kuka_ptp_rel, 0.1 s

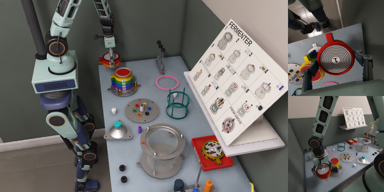R joints -6 26 32 135 -32 26 66, 306 191 136, 1 -1 -100, 1 100 -1, 109. Torso joints 430. Base. Camera 235 -1204 1065, 15 73 -67, 98 -20 0

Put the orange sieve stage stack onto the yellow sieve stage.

PTP_REL {A1 3.44, A2 -1.35, A3 0.99, A4 0.13, A5 1.85, A6 0.92, A7 -4.08}
GRIP(99.5)
